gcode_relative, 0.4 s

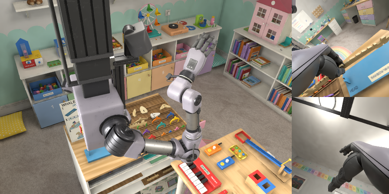R 461 -76 909, 87 49 4, -2 -3 100, 96, tips 15 -12 123, 26 105 124, 5 106 125, -16 106 122, -40 102 103. L 188 277 163, 0 -4 -100, -3 100 -4, 1, tips 15 -38 124, 21 -54 126, 5 -54 125, -12 -43 55, -28 -40 50. Base. Camera -104 -828 1388, 29 71 -64, 93 -37 2

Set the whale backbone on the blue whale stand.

T2 G91 G1 X0.0 Y0.0 Z0.0 A0.4 B-0.2 C0.0 S0.0
M100 (base) -89.5 -12.7 -0.2
